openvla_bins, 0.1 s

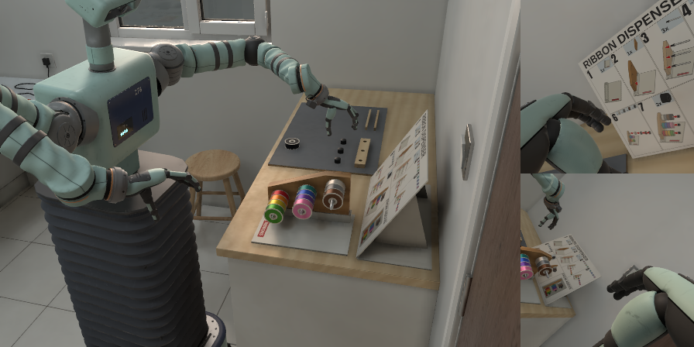R -168 55 981, 50 63 60, 77 -63 1, 81, tips 13 -10 103, 18 89 104, 3 90 105. L 243 -132 1468, 19 87 45, -96 26 -10, 65, tips 13 0 104, 18 -78 106, 4 -78 105. Base. Camera 875, -5 -86 -51

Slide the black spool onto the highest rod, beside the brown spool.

128 127 129 127 128 128 255 128 128 128 128 128 128 128 128 128 128 128 129 128 128 128 207 128 128 128 128 128 128 128 128 128 114 135 138
